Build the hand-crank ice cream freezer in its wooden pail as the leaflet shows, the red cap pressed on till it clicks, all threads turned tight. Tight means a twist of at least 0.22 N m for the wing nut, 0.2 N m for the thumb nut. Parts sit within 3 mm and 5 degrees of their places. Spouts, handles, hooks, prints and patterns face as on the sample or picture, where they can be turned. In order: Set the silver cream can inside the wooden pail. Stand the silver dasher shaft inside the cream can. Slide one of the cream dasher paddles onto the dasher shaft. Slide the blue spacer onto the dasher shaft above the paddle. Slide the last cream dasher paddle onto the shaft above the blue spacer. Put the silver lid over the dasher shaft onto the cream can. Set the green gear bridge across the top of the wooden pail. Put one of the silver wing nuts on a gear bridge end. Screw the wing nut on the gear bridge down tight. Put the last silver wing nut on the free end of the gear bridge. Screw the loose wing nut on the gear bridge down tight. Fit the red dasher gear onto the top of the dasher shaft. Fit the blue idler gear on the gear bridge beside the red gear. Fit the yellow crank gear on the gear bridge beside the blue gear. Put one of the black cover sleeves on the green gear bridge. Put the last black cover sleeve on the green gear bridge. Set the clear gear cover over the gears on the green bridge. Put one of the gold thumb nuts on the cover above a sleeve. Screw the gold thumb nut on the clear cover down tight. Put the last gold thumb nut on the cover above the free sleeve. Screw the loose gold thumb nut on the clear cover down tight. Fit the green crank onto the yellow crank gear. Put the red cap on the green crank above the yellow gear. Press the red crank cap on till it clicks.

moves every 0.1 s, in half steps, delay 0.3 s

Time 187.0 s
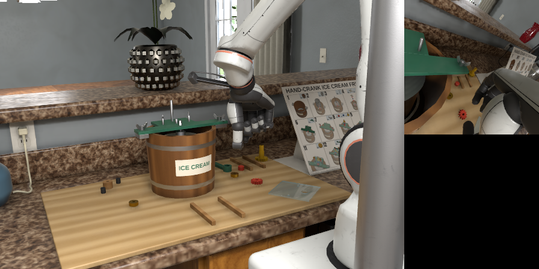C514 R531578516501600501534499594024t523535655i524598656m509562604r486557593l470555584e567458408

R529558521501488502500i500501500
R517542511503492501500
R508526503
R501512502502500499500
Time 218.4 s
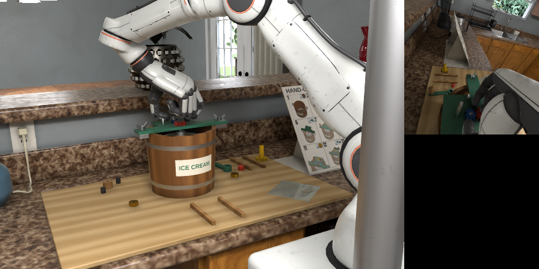C514 R482556529499596528600502498019t524537654i524595656m509562605r486557594l470556584e527481438

R502466499
R502480499
hold
hold
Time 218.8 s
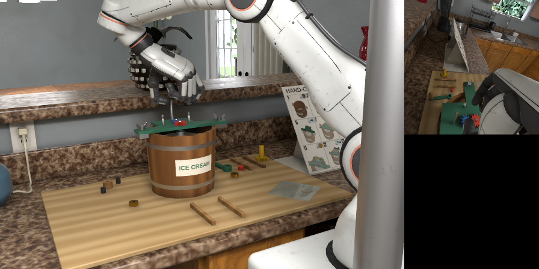C514 R482544529498596528600502498018t524539654i524595656m509562605r486557594l470556584e528481437

hold
Rt500499501i500501502
Rt500494508i498509511
Rt499477520i496528521
Rt501460521i497539518
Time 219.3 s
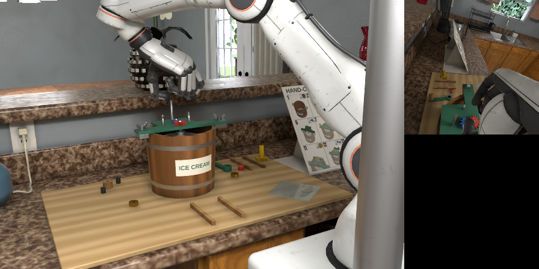C514 R482543529499596528600502498018t524539655i524595657m509562605r486557594l470556584e528481437

Rt499457512i500539507
Rt498469501i501521500
hold
Rt498494498i500504499
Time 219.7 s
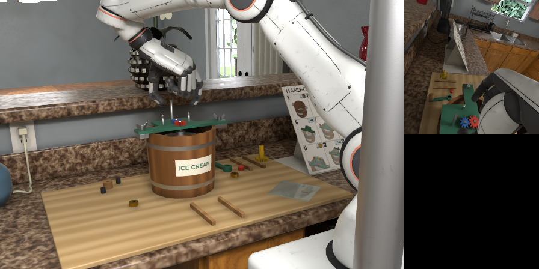C514 R482543529499596528600502498068t524507677i520631678m509562605r486557594l470556584e528481437

hold
Rt499504501i500499500
R507496497t500510502i500489502
R512496498t500515501
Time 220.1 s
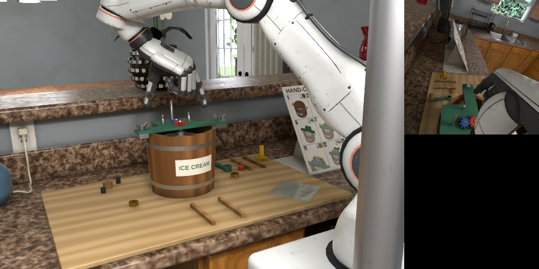C514 R482543529499596528600502498098t522485675i521647677m509562605r486557594l470556584e528481437

R523494493t500513500i500488500
R535494491500502500500t500510500i500489500
R548492486t500510500i500489500
R556490485498504501500t500513500i500488500
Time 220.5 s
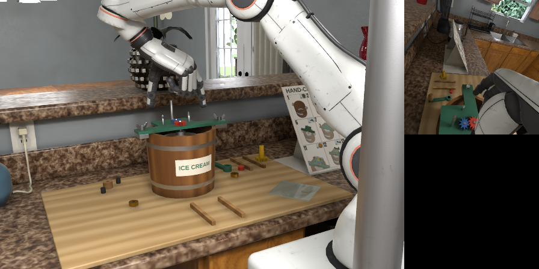C514 R484543528499596529600502498078t521499677i521635678m509562605r486557594l470556584e529479436

R566490483t500511500i500489500
R572492485497504499500t500510500i500489500
R574492486497506499500t500510500i500488500
R572494487t500509500i500488500
